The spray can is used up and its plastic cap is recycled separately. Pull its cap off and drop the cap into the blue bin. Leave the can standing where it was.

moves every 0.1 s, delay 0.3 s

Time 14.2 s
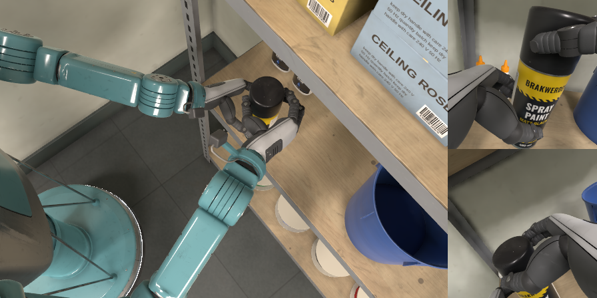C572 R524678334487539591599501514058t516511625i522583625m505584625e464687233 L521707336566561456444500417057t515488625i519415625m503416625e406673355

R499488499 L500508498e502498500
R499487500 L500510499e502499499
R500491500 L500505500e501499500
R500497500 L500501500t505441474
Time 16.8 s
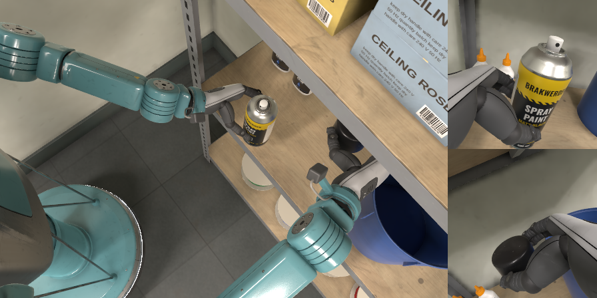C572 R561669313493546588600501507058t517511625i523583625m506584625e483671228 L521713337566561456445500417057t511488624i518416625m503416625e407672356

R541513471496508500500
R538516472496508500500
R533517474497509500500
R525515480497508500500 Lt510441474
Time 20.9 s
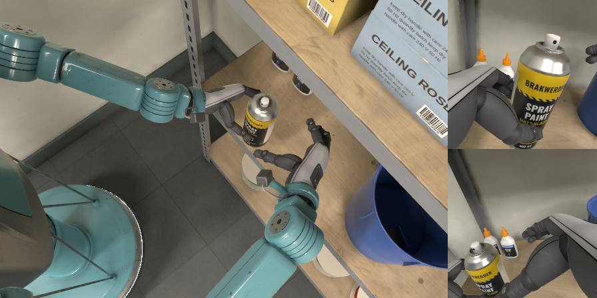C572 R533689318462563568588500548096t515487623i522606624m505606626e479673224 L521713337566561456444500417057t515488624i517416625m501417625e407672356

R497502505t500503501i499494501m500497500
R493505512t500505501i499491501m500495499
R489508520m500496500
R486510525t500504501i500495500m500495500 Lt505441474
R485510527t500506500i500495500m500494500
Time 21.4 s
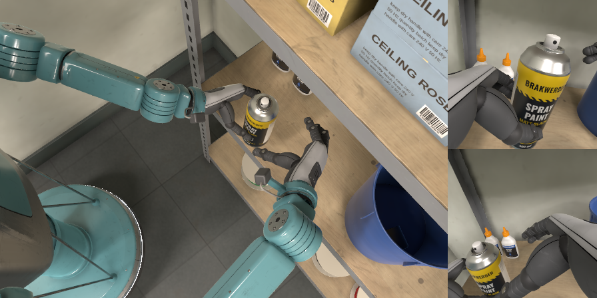C572 R533690320462563568587499549096t515489623i521602625m505605626e479673224 L521713337566561456444500417057t514488624i518416625m501417625e407672356

R485510525t500506500i500495500
R488509520t500505500i500495500m500495500
R492506514t500505500i500495500m499495500
R496503507t500506500i500495500m499495500
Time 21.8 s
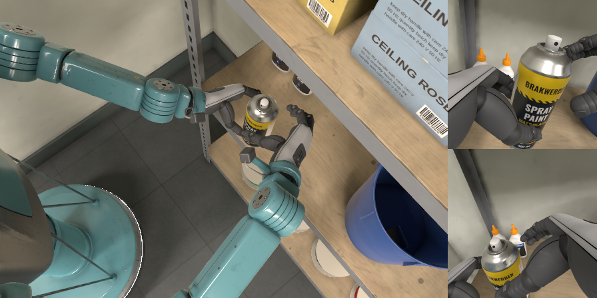C572 R527694330462563568587499549085t515496624i521594625m505598625e477677230 L521713337566561456444500417057t512488624i518416625m501417625e407672356

Ri500495500m500495500
Rt500505500i500495500m500495500
Rt500505500i500495500m500495500
Rt500505500i500495500m500495500
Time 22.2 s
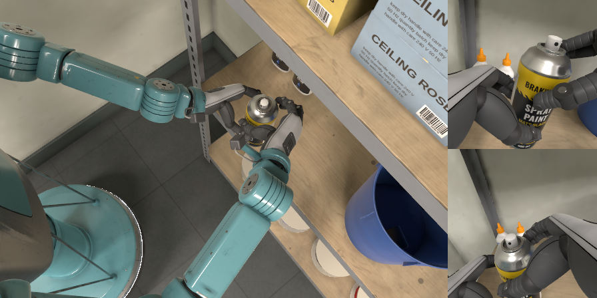C572 R524696335462563568587499549072t515502624i521587625m504592625e476679234 L521713337566561456444500417057t512488624i518416625m501417625e407672356

Rt499500500i501500500m500495500
Rm500495500
Rm500495500
Rm500499500
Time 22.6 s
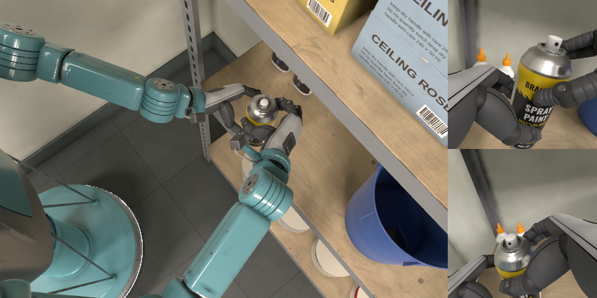C572 R524696335462563568587499549064t515506624i521584625m504586625e476679234 L521713337566561456444500417057t512488624i518416625m501417625e407672356

Rt501524498i499485499m500494499
Rt504547490i499471495m500486497
Rt506561477i499460488m501479494
hold
Rt506560475i498458486m501477493
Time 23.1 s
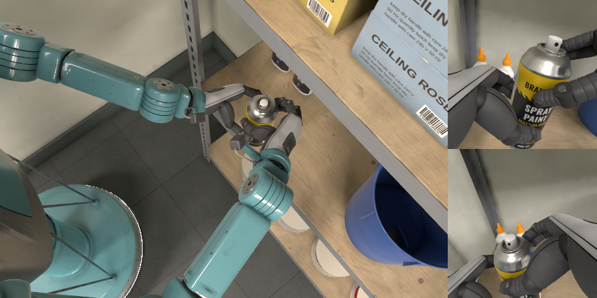C572 R524696335462563568587499549063t515505624i522584625m504583625e476679234 L521713337566561456444500417057t512488624i518416625m501417625e407672356

R500499500500500500500 L499499499
Rm499477494
hold
Rt507562475i484463487m500479495 Lt503467493i502523497m501512498
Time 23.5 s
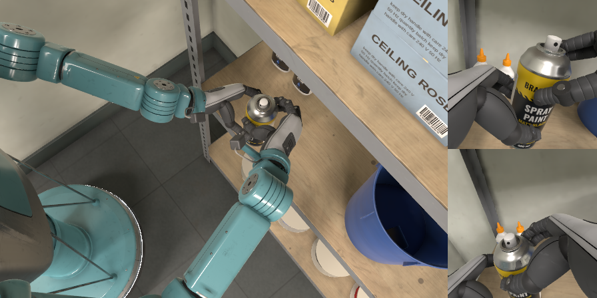C572 R524696335462563568587500549058t516509625i527581625m505582625e476679234 L521713337566561456445500417057t512488624i518416625m501417625e407672356

Lt501500500i499500500m500501500
Rt509562475i484463486 L500500499t500501500i499499500m500499500e501497504
Lt500501500i499499500m500499500e501497504
Rt512562475i483462486 L499501499500501500500t500502500i500499500m500499500
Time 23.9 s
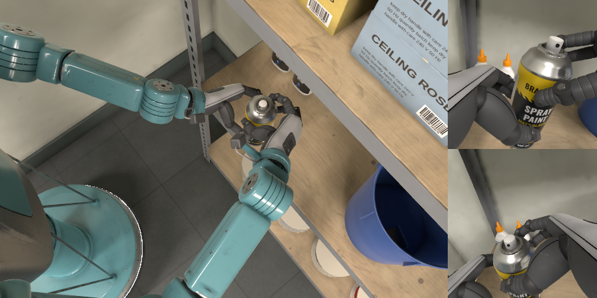C572 R524696335462563568588501548056t514507624i536577625m504580624e476679234 L521713337566561457445501416058t511489624i519415625m502416625e407672356

Rt514563474i482463485 Lt500503499i500499500m500499500
Lt502507499i501493500m501493500
Rt514563474i490460485 Lt503511500i502487500m502487500
L500500501t503514500i503485499m502484500
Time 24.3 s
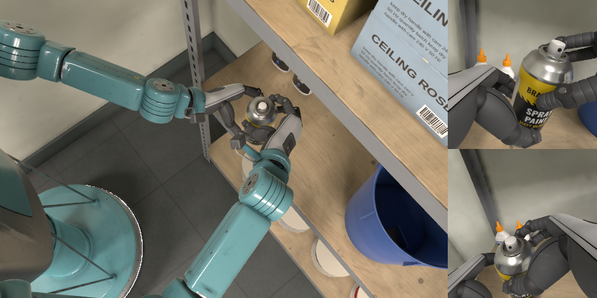C572 R524697335462563567587501549056t511508624i535576625m504581624e476679234 L521713337566561457445501417063t511491624i518412625m501412625e407672357

Lt502514500i502490499m502488500
Lt502511499
Ri496460486m503481495 Li501499500
L496499503
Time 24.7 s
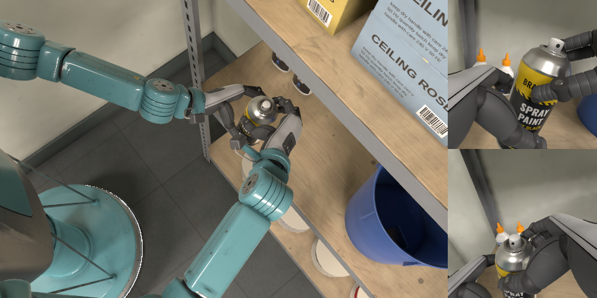C572 R524696335462563568587500549057t520507625i525579625m503579625e476679234 L521713337566561456444500417092t514504624i520397625m503398626e407672357

L489499507e492500517
Rt502563474i500461487m502482495 L481499512e487500529
L474500518e479503534
Rt499562474 L473501518e476506529
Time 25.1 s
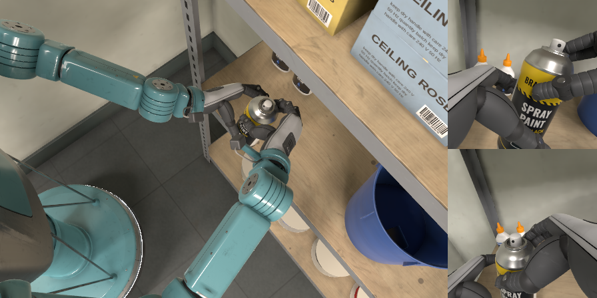C572 R524696335462563568587500549057t524507624i520580625m504578625e476679234 L520713337566561456444500417096t515512623i521394624m504394625e406672358

L478500514
L486500508
Rt500562475 L494500504
hold
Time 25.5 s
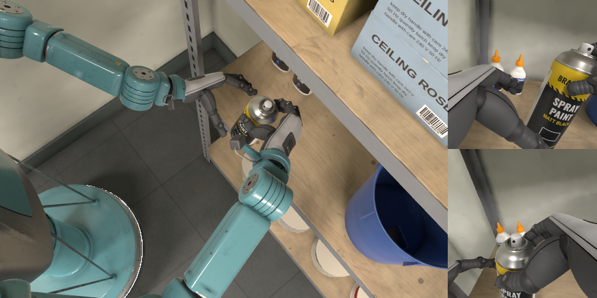C572 R524696335462563568587500549057t523508624i520580625m505579625e476679234 L510713344566561456445500417096t515512623i521394624m504394625e399673370

hold
hold
hold
L500500499
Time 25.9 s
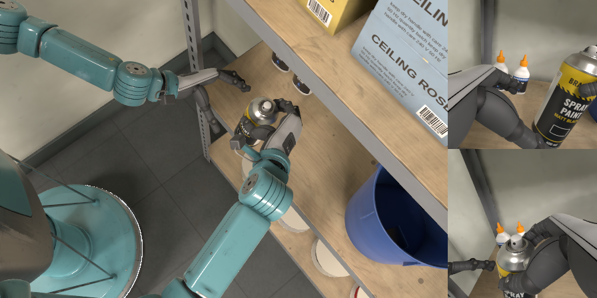C572 R524696335462563568587500549057t517508624i520580625m505580625e476679234 L507713346566561456444500417096t515512623i521394624m504394625e395674373

L500501499
hold
hold
hold
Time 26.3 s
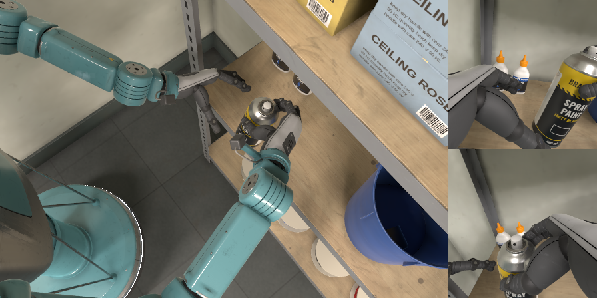C572 R524696335462563568587500549057t516508624i521580625m505580625e476679234 L508713346566561456444500417096t515512623i521394624m504394625e395674373

R504504507 L497499499
R508510516500502500500 L494499498
R511517529500505500500 L490500498
R512522537500507500500 L487501497
R513523543500510499500t505562475 L486500496
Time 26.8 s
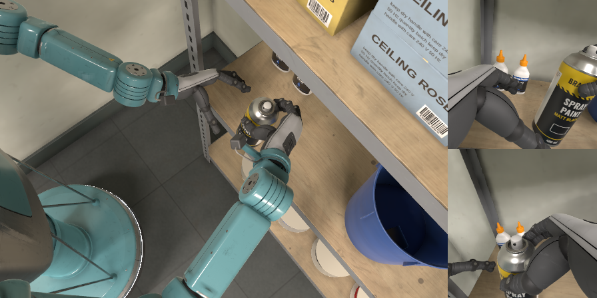C572 R525697336462563568587500549057t516508624i521580625m505580625e476679236 L507713345566561456444500417096t515512623i521394624m504394625e395674373

R512524545500512499500 L485500495
R509524545500514499500 L483500495e488503506
R506526544500515499500 L482500495e488503506
R504526537501513498500 L482501495e487504505
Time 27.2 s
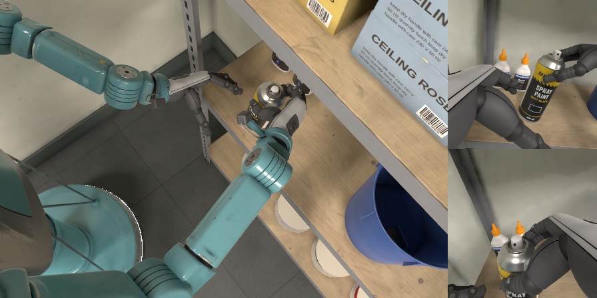C572 R530706351469563571592499540057t515508624i521580625m505580625e475679251 L502713344566561456444500417096t515512623i521394624m504394625e391676374

R502525528500510499500 L484501495
R501521516500506499500 L488500496
R500515508 L491500497
R501508502 L495500499
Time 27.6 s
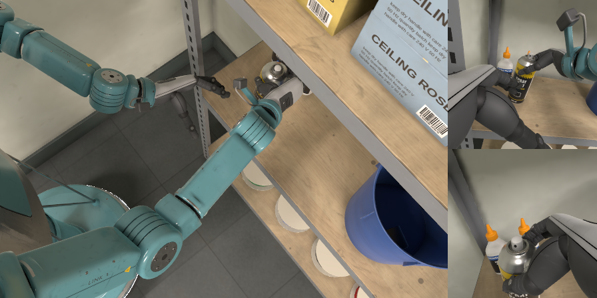C572 R534717368484563576597498522057t512508624i521580625m505581625e471676272 L495713342566561456444500417096t515512623i521394624m504394625e386678376

R501507498t509561475m500478494
R500506497499501501500
hold
hold
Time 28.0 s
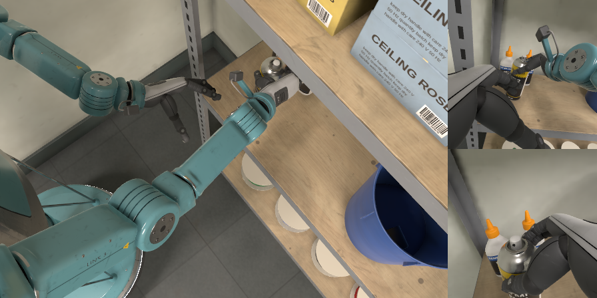C572 R534722374488562578598497517057t513508624i521580625m506581625e471671280 L491713341566561456444501417096t515512623i521394624m504394625e382679377

R499506498
hold
hold
Rt504535494i499479496m500489498
R499507498t501500500i500499500m500499500 L500500500
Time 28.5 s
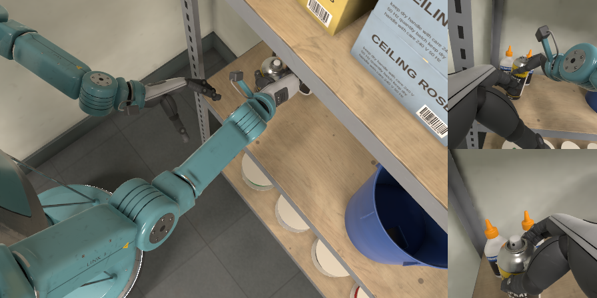C572 R534722374489562578599496517057t514508624i521580625m506581625e471672280 L491713341566561456444500417096t515512623i521394624m504394625e382679377

Rt500499500i500501500m500501500
Rt499499500i499502500m500502500
R500503498t498500500i500502500m500502500
Rt499499499i500502500m500503500
Rt499495499i500508500m499508500
Rt500492499i500513500m499513500
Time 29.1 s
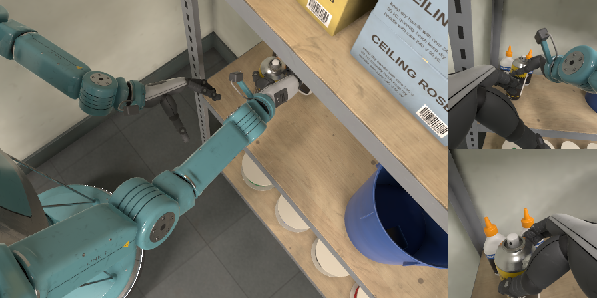C572 R534724373489562577599497517063t516504624i522582625m506582625e471671281 L491713341566561456444500417096t515512623i521394624m504394625e382679377

Rt500490500i500516500m499516500
Rt501490500i500513499m499516500
Rt501491499i500510498
R500500499
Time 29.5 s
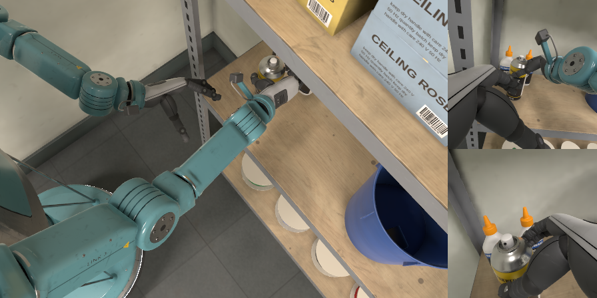C572 R534724373489563577599498517076t515500623i522590626m505590625e471671280 L491713341566561456444500417096t515512623i521394624m504394625e382679377

R501499492
R503499483t500499500
R505499472
R506499464
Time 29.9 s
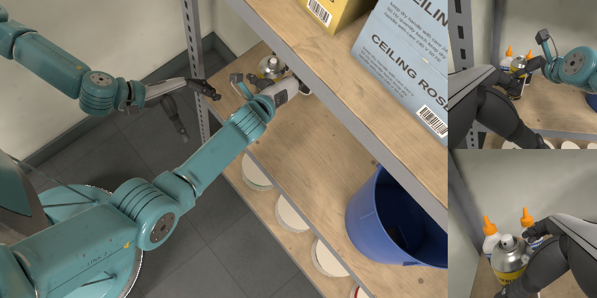C572 R534724373489563577599498517096t515488623i522605624m504606625e471672280 L491713341566561456444500417096t515512623i521394624m504394625e382679377

R506500460
R506500462
R505500470
R503500479
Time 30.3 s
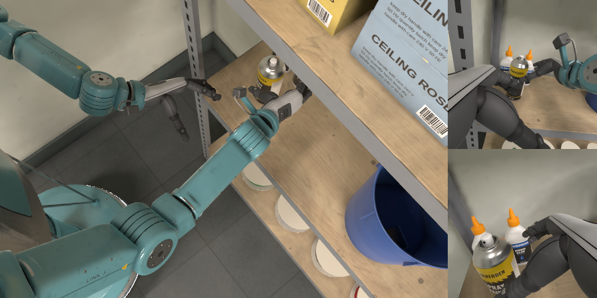C572 R536724362489563577599497516096t515487623i522606624m504606625e469679269 L491713341566561456444500417096t515512623i521394624m504394625e382679377

R501500489
hold
hold
hold
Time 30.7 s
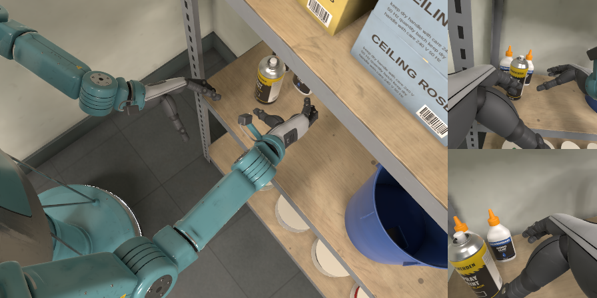C572 R538723349489563577599498517096t515487623i522606624m504606625e469683257 L491713341566561456444500417096t515512623i521394624m504394625e382679377

hold
hold
hold
R500501501
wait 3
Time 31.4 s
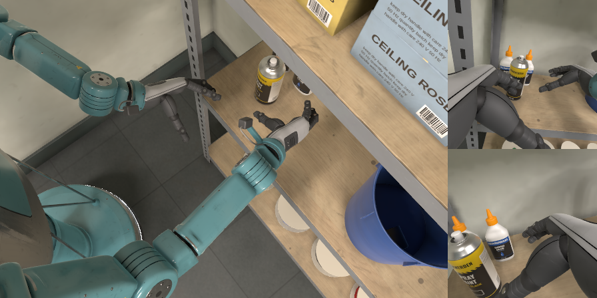C572 R538723348489563577599498517096t515487623i522606624m504606625e469683256 L491713341566561456444500417096t515512623i521394624m504394625e382679377

hold
hold
hold
hold
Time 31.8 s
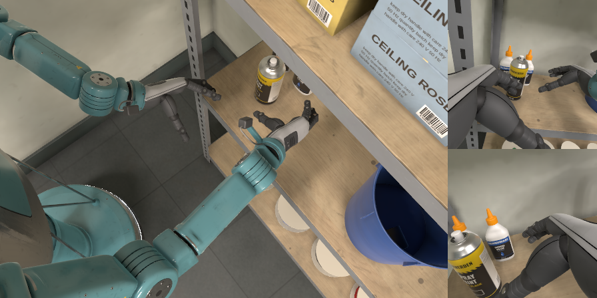C572 R538724348489563577599498517096t515487623i522606624m504606625e469683256 L491713341566561456444500417096t515512623i521394624m504394625e382679377

hold
hold
hold
hold
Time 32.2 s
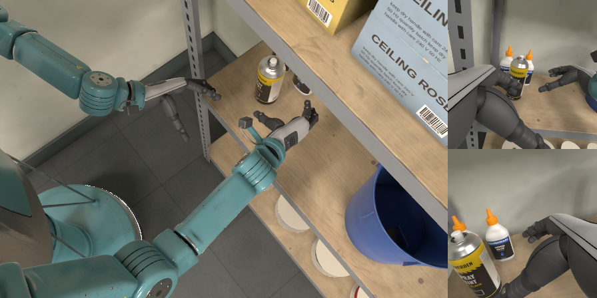C572 R538724348489563577599498517096t515487623i522606624m504606625e469683256 L491713341566561456444500417096t515512623i521394624m504394625e382679377

done
